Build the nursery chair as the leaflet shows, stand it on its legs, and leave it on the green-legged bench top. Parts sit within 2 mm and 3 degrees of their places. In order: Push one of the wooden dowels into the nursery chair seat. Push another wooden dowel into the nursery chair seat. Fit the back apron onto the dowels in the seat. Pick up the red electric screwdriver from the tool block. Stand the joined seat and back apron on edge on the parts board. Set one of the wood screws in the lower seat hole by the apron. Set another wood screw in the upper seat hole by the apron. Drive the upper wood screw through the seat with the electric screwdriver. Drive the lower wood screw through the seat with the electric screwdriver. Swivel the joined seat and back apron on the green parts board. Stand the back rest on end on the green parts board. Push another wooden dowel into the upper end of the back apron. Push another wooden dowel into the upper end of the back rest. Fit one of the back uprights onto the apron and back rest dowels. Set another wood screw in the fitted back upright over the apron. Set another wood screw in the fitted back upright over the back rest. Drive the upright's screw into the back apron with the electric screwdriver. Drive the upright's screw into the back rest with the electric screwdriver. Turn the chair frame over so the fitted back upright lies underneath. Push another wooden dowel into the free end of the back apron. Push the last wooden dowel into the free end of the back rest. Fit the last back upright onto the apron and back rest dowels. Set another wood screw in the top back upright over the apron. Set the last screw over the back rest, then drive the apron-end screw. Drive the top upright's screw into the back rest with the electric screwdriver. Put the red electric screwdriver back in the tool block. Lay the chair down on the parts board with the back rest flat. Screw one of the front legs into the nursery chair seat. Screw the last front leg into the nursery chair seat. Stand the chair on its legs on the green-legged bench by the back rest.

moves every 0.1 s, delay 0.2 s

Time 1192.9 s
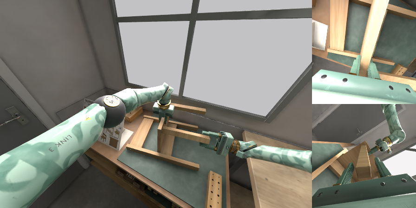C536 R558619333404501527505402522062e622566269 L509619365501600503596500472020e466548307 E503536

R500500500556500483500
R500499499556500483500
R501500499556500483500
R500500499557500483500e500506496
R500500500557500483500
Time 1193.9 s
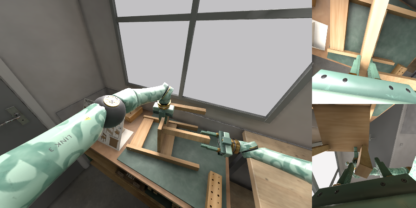C536 R558619333404501527475534409062e622575262 L509619365501600503596500472020e466548307 E503536

R500500499556500483500
R500499500556500483500e499505495
R500499500557500483500
R500499500557500483500
R500501499556500483500
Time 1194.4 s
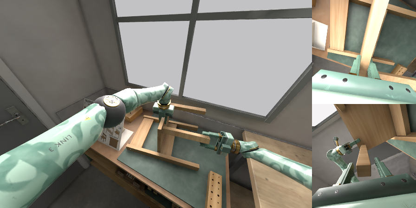C536 R558619333404501527497599485062e622579259 L509619365501600503596500472020e466548307 E503536

R499500499557499484500
R499500500553499485460
R500500500534500490460
R500499500513500496460
R500499499502500500490
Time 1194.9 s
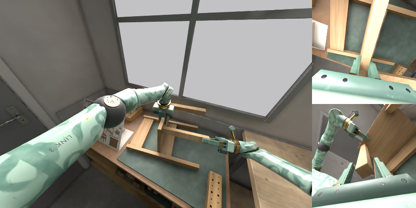C536 R558619333404501527522562575047e620584256 L509619365501600503596500472020e466548307 E503536

R500499499500500500490
R500499499499500500490
hold
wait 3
R500499499476500507500e504493503
R500499499453500514500
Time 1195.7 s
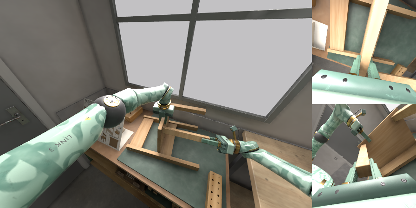C536 R558620333404502527524552582032e620584255 L509619364501600503596500472020e466548307 E503536

R500499499442500517500
R500499499441501517500
R500499499441501517500
R500499499441500517500
R500499500441500517500e503488507
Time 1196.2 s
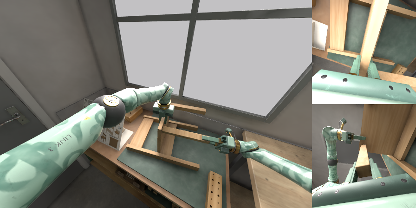C536 R558619333404501526508597525032e621581257 L509618364501600503596500472020e466547307 E503536

R500499499441500517500
R500499499441500516500
R500500499441500516500
R500500499441500516500
R500500499441500516500
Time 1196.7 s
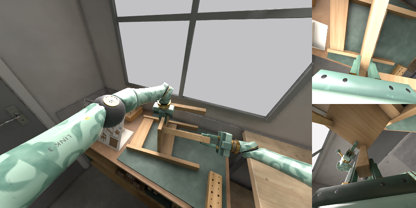C536 R558619333404500527480567429032e622576261 L509618364501600503596500472020e466547307 E503536

R500500499441499516500e501488508
R500500499441499516500
R500499499442499517500
R500499499442499517500
R500499499442499517500
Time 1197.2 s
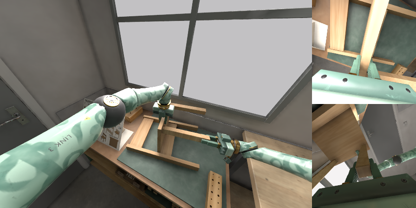C536 R558619333404500527474465410032e622572264 L509619364501600503596500472020e466547307 E503536

R500499499444499516500e499488510
R500499499454499513500
R500499499465499510500
R500499499472499509500
R500499499475499508500
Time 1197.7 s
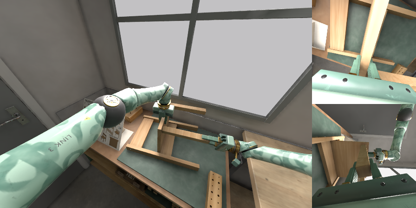C536 R558619333404501528494402481032e622568267 L509619364501600503596500472020e466547307 E503536

R500498499484499505500
hold
hold
R500499499
R500499499500499500530
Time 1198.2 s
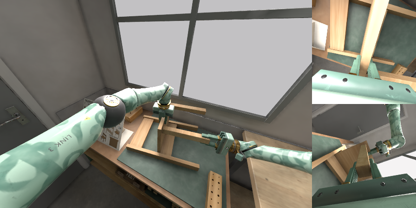C536 R558619333404501528504401517032e622566269 L509618364501600503596500472020e466547307 E503536

hold
hold
hold
R500500499504500499500
R500500499521500494500
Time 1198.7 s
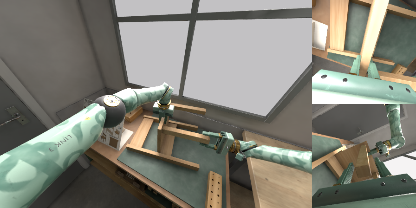C536 R558619333404501527504402517062e622566269 L509619365501600503596500472020e466548307 E503536

R500500499540500488500
R500499500550500485500
R500500500552500484500
R500500500552500484500
R500500499552500484500e500505496
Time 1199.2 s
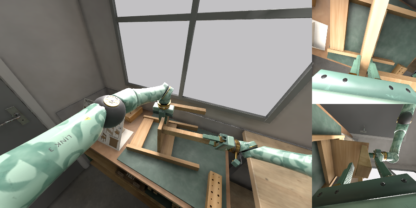C536 R558619333404501527488409460062e622568267 L509619365501600503596500472020e466548307 E503536

R500500499552500484500
R500500500552500485500
R500500499551500485500
R500500499551500484500
R500500500552500484500
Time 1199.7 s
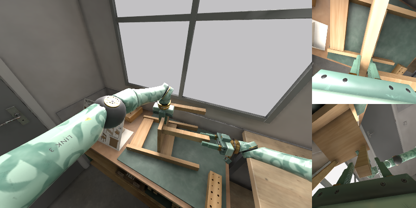C536 R558620333404500527473484405062e622572264 L509619365501600503596500472020e466548307 E503536

R500500500552500484500
R500500500552500485500
R500499499552500485500
R499500499551500485500e500505496
R500500500548500485500
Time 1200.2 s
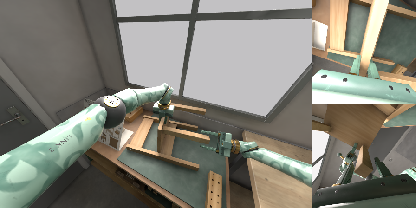C536 R558619333404501527482573434062e622577260 L509619365501600503596500472020e466548307 E503536

R500499500531500490500
R500499500512500496500
hold
R500500500500500501460
R500500499500500501460
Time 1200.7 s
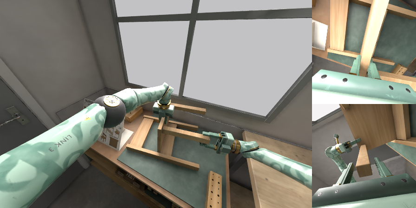C536 R558619333404502527497599484062e622578259 L509619365501600503596500472020e466548307 E503536

R500500499500500500460
R500499500500500500469
R500499500496500501500
R500499500479500506500
R500499500461500511500
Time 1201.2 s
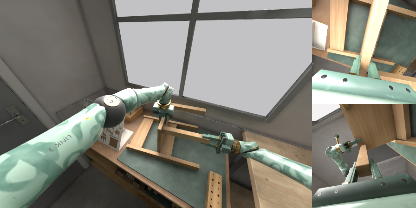C536 R558619333404501527496599483032e622579259 L509619365501600503596500472020e466548307 E503536

R500499500451500514500
R500500500450500515500
R500500500449500515500
R500499500452500514500
R500500499463500511500
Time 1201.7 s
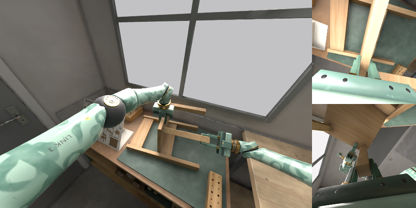C536 R558619333404500527479559422032e622577260 L509619365501600503596500472020e466548307 E503536

R500500499475500507500e501493505
R500500499481500505500
R499500499482500505500
R499500499481500505500
R500500499479500506500
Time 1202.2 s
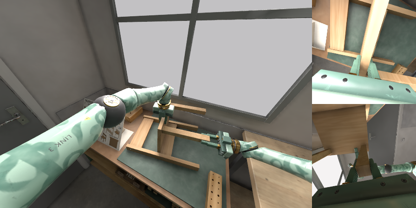C536 R558619333404501527473509404032e622573263 L509619365501600503596500472020e466548307 E503536

R500500499484500505500
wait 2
R500501499493500502500
hold
R500501499493500502500
hold
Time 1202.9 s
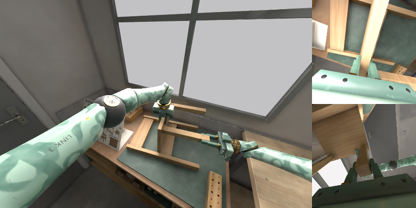C536 R558619333404501527473493404035e623573263 L509619365501600503596500472020e466548307 E503536

R500501499493500502500
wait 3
R499501499494500502500
hold
hold
R500501499494500502500
hold
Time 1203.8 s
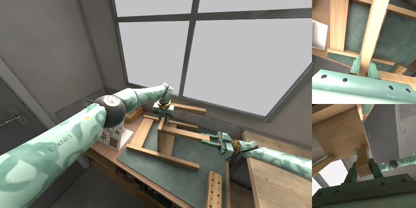C536 R558619333404501527473490404035e623573263 L509619365501600503596500472020e466548307 E503536

hold
hold
hold
hold
R499501499494500502500
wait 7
R500501499494500501500
hold
hold
hold
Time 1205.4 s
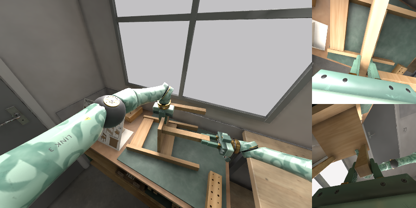C536 R558619333404501527473488404035e623573263 L509619365501600503596500472020e466548307 E503536

hold
hold
R500501499495500502500
hold
hold
R500501499494500502500
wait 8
R500501499494500501500
hold
hold
hold
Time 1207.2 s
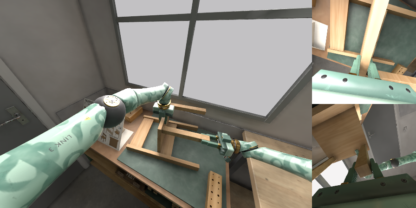C536 R558619333404501527473485405036e623573263 L509619365501600503596500472020e466548307 E503536

hold
hold
R500501499494500502500
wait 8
R500501499494500502500
hold
hold
hold
hold
hold
hold
hold
R500501499494500501500
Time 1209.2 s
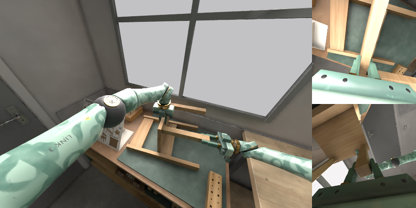C536 R558619333404500527473483405036e623573263 L509619365501600503596500472020e466548307 E503536

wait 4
R500501499494499502500
hold
hold
R500501499495500502526 L500500500500500500524
hold
hold
hold
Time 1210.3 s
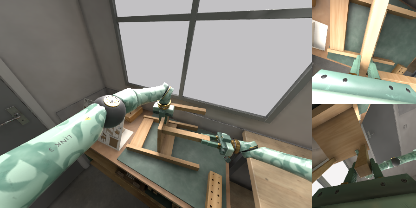C536 R558619333404500527473481406051e622572264 L509619365501600503596500472035e466548307 E503536

R502499499 L500497499
R514498495499500500500 L499484498
R529498491 L499471498
R537497487 L499463498
R536492482 L500465498
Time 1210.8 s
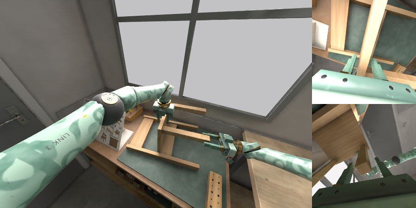C536 R562619332404500527474477406062e623572263 L509615364501600503596500472044e465546307 E503536

R524480474 L499478499
R509467467
R500460463 L500499499
R497458462
R497461465
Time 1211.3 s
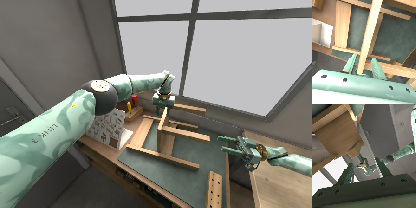C536 R574609320404501527473477406062e631564251 L509603364501600503596500472044e462537308 E503536

R497468471
R498480482
hold
hold
R500500500500499500500
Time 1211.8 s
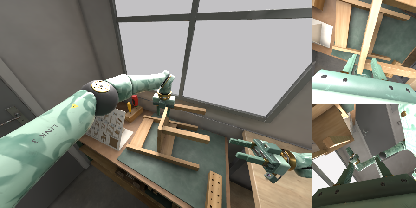C536 R573594306404501528473477406062e638551234 L509603364501600503596500472044e463537308 E503536

hold
L499499499
R499500500
hold
hold
